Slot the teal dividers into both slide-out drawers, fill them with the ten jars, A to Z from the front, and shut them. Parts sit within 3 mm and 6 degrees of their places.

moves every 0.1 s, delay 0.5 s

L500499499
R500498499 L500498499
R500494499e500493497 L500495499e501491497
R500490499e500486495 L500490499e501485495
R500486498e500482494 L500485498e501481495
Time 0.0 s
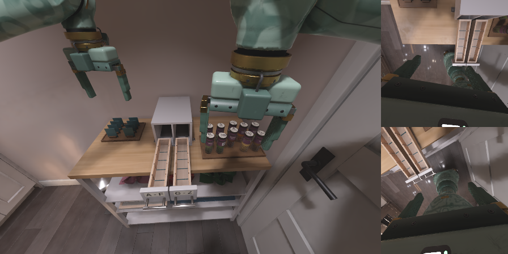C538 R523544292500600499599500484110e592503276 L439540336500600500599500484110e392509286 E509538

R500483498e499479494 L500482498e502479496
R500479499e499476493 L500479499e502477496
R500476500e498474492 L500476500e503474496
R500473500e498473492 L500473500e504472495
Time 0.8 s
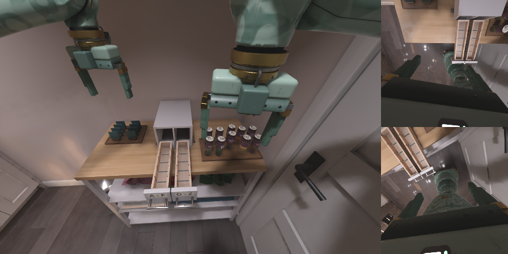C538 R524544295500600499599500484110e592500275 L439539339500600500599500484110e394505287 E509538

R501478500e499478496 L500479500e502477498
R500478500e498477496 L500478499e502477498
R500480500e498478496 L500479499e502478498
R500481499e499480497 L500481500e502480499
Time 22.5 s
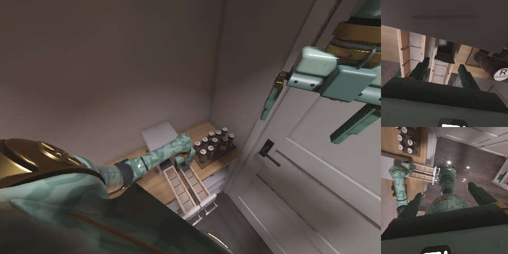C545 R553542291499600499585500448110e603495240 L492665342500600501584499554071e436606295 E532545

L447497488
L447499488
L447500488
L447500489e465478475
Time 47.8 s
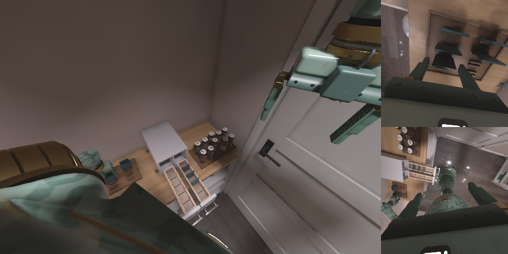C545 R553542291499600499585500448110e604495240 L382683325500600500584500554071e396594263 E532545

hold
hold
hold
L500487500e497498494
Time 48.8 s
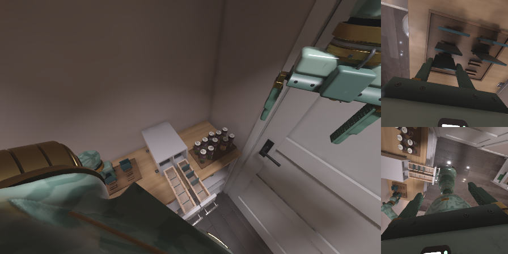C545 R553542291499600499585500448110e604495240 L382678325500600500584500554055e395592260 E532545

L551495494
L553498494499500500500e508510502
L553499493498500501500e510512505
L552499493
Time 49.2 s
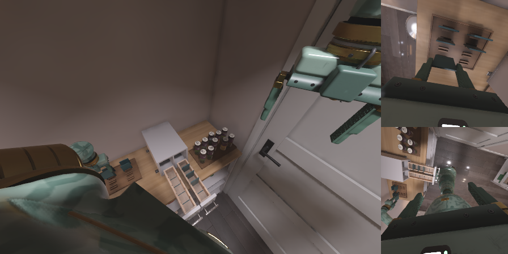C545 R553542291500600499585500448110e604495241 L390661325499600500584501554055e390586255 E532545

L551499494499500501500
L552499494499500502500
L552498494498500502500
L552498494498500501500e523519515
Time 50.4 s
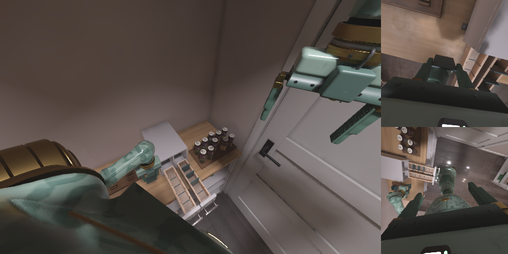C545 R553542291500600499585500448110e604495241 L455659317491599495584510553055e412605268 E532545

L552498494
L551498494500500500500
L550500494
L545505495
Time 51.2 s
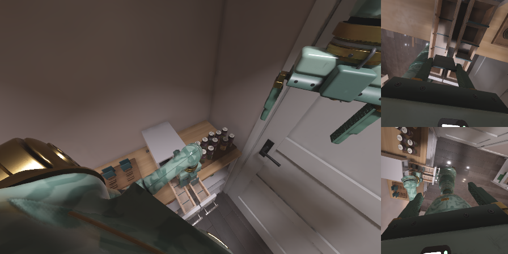C545 R553542291500600499585500448110e603495240 L501658313487599492584515553055e451614275 E532545

hold
hold
L500500500
hold
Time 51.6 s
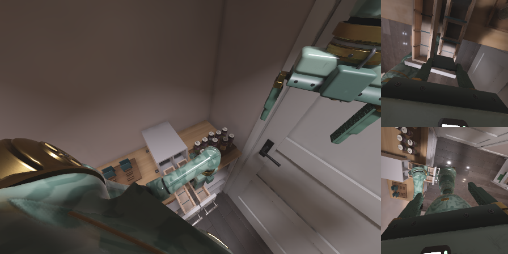C545 R553542291499600499585500448110e603495240 L514664311487599493584515553055e459613279 E532545

L500501500
L501502499
L501503499500501500500
L500504500
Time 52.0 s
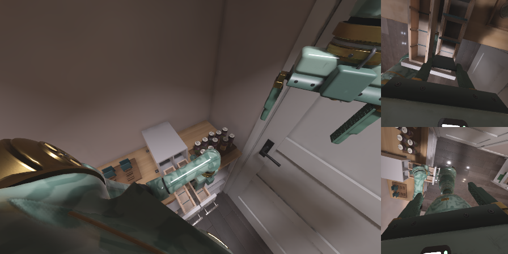C545 R553542291499600499585500448110e604495241 L514665311487599493584514553055e458613279 E532545

L499504500
L500504500
hold
L501501500
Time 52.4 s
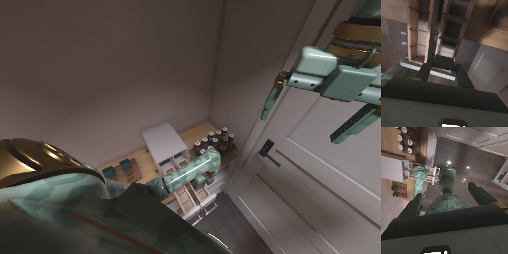C545 R553542291499600499585500448110e604495240 L515666311487599493584515553055e458613279 E532545

L500502500502500497500
L499502499503500495500
L498502499504500494500
L498502499504500494500
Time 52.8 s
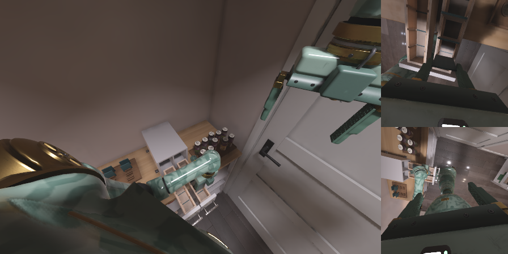C545 R553542291499600499585500448110e604495240 L515667311487599493584515552055e458613280 E532545

L498503499503500495500
L498503499502500496500
L499504499
L500505499
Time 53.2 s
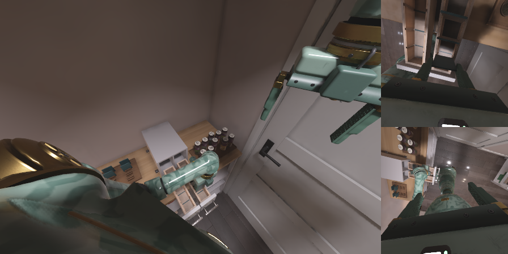C545 R553542291499600499585500448110e604495241 L514668311492600496585509553055e454613279 E532545

L500505500501500500500
L500505500
L500505500
L500504500
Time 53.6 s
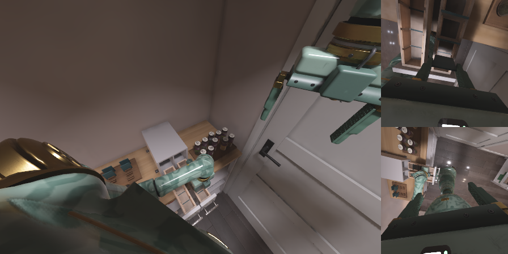C545 R553542291499600499585500448110e604495241 L513670311499600500585500553055e449613278 E532545

L500504500
L500505500
L500505500
L500504500
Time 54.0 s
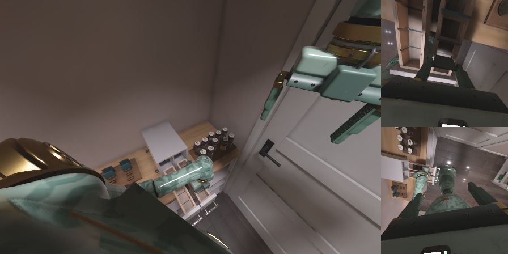C545 R553542291499600499585500448110e604495241 L513672311499600501585500553055e449613278 E532545

L500505500
L500505500
L500505500
L500505500
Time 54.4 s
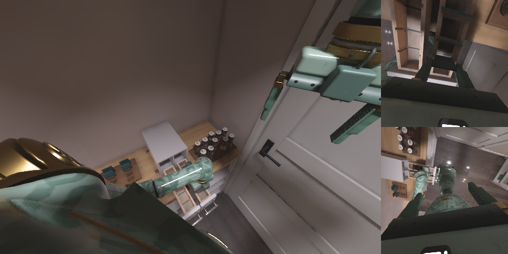C545 R553542291499600499585500448110e604495241 L513675311499600501585500553055e449613278 E532545

L500505500
L500504500500500500516
hold
hold
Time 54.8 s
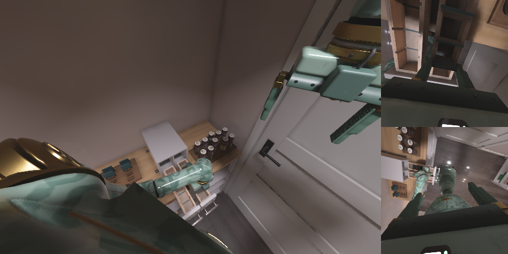C545 R553542291499600499585500448110e604495241 L513677311499600501585500553055e449613279 E532545

hold
hold
hold
hold
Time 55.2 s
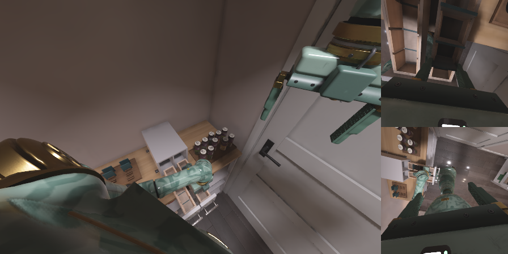C545 R553542291499600499585500448110e604495240 L513679311499600501585500553071e449613279 E532545

L497483500e494500501
L491470500
L473478501499500499500
L455492502498500499500
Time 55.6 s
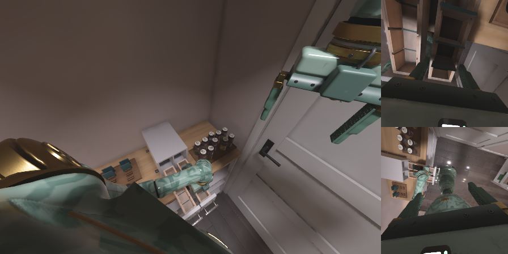C545 R553542291499600499585500448110e604495241 L513679311499600501585500553071e449613279 E532545

L446498503496500498500
L446499503494500497500
L447500502493500496500
L448500502492500495500
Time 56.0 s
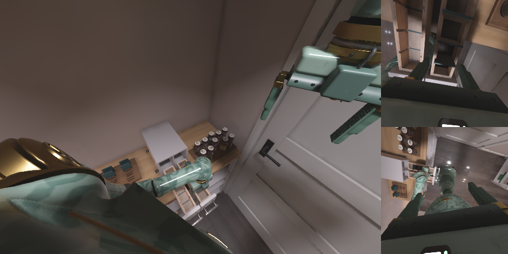C545 R553542291499600499585500448110e603495240 L510671311500600501585500553071e443613278 E532545

L448499502491500495500
L448499502492500496500
L447500502494500497500
L447500504496500498500
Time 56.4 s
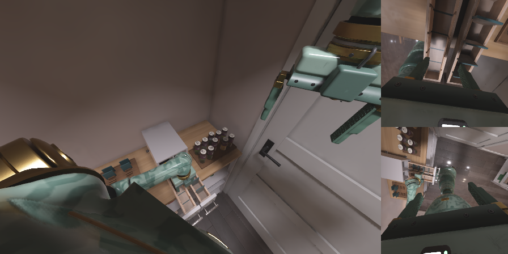C545 R553542291499600499585500448110e604495240 L485670312505600492585500553071e421608276 E532545

L448500509499500500500
L448500515501500501500
L450500521504500503500e485484497
L452500526506500505500e490488497
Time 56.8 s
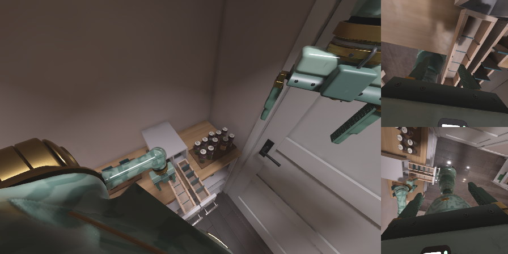C545 R553542291499600499585500448110e604495240 L464670312511598482585500553071e403597275 E532545

L453501529507500506500e492490500
L454501532508500505500e494492503
L455500532508500505500e496494504
L455500532508500505500
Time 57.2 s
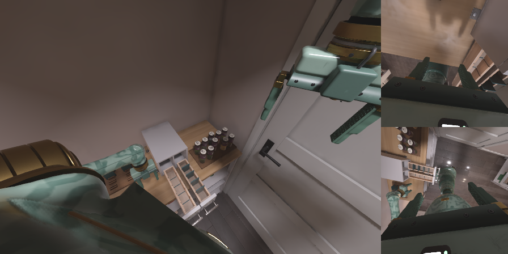C545 R553542291499600499585500448110e604495240 L439670319512598483585500553071e393588274 E532545

L455501532506500504500
L458503530504500503500
L469507522
L481510514
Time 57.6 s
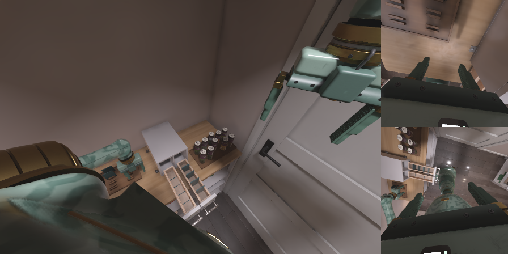C545 R553542291499600499585500448110e604495241 L418670332504600493584500554071e390584275 E532545

L491507506
L498502501
hold
hold
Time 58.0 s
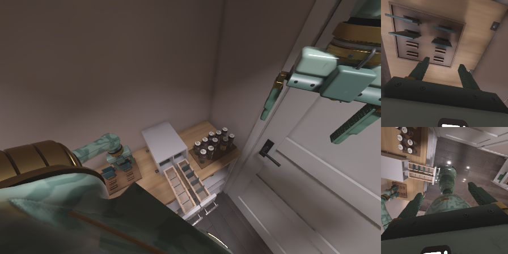C545 R553542291499600499585500448110e604495240 L400672345501600499584499554071e391584281 E532545

hold
hold
L500509500500499501500
L499518500500498500500
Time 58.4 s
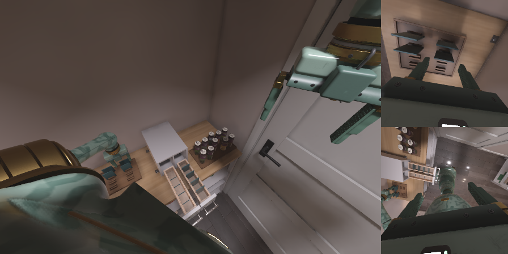C545 R553542291499600499585500448110e604495241 L398674346501600500584500554071e393585282 E532545

L499519500
L499515500
L500510500
L500506500
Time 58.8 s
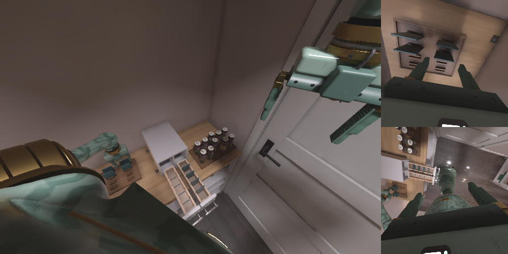C545 R553542291499600499585500448110e604495241 L398675346500600500584500554071e394586283 E532545

hold
L500501500
L500500500501500500476
hold
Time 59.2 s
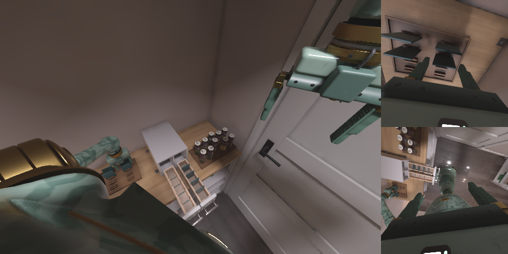C545 R553542291500600499585500448110e604495240 L398682346501600500583500555071e398590284 E532545

hold
hold
hold
hold
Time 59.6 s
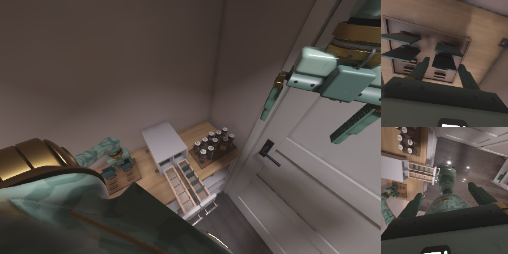C545 R553542291499600499585500448110e604495240 L398683347500600500584500555055e399590284 E532545

L500486499
L502472499
L513463495499500500500
L526461490498500500500
L538468485495500499490e489487497
L546478480491500497500
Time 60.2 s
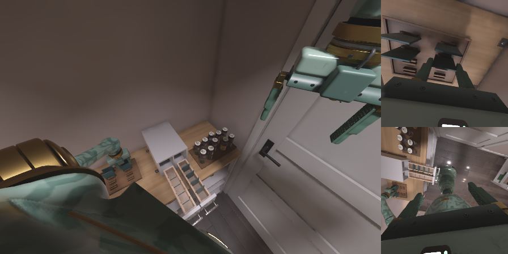C545 R553542291499600499585500448110e604495240 L398679346500600501583499555055e397589283 E532545

L549483476488501496500
L549485472486501496500
L546487468487501497500
L544491465490501498500e504503505
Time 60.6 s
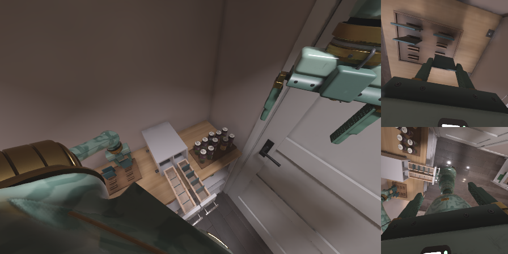C545 R553542291500600499585500448110e604495241 L410665342501600496583502555055e389581280 E532545

L544495465495501500500e506508501
L544498469499501503500e510513502
L546499484504501506500e520521508
L550500501508501508500e532528515
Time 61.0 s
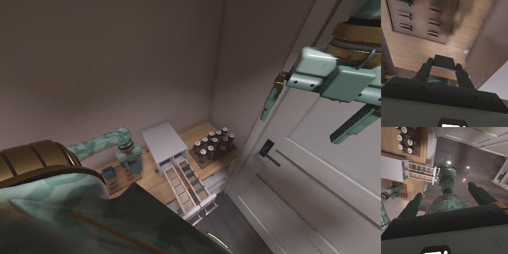C545 R553542291500600499585500448110e604495240 L431659329504598478585508553055e390579285 E532545

L550500515509501508500e542529519
L548501524509500507500e547527520
L543505524507500505500e546523516
L535510520504500502500
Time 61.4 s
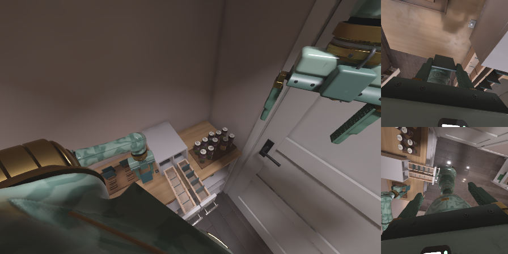C545 R553542291500600499585500448110e604495241 L451658320497598480585513552055e395585287 E532545

L522514512
L509516504
L501510501
hold
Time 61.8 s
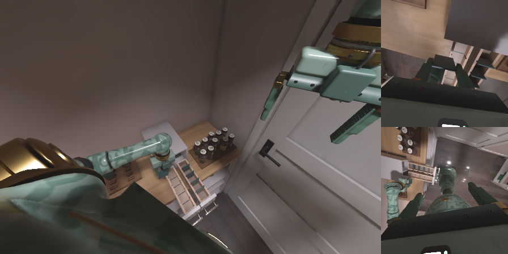C545 R553542291500600499585500448110e603495240 L471660329487599491584516553055e414597295 E532545

L500500499500500500500
L500500499
hold
hold
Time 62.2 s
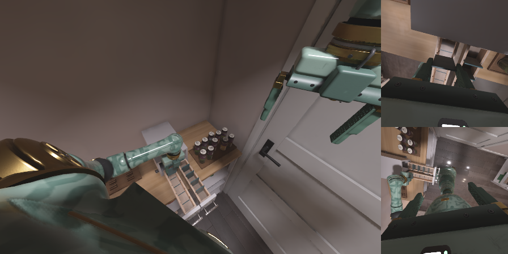C545 R553542291500600499585500448110e604495240 L475665332487599492584515553055e422601296 E532545

L499500499501499500500
L499502499501498501500
L500503499501498501500
L500503499
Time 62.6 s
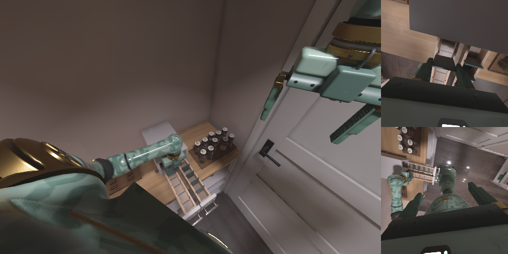C545 R553542291499600499585500448110e603495241 L475665331487599492584515553055e422601296 E532545

L500504499
L500504500
hold
L501501501
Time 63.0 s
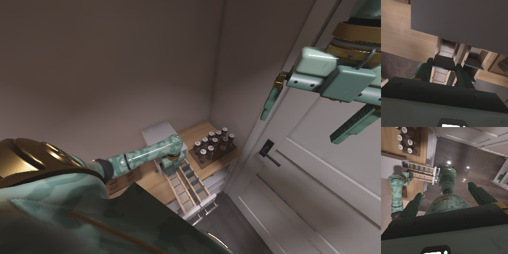C545 R553542291499600499585500448110e604495241 L475666331486599493582515555055e422601295 E532545

L500502500501500498500
L499502499503500496500
L498502499504500494500
L497502499504500494500
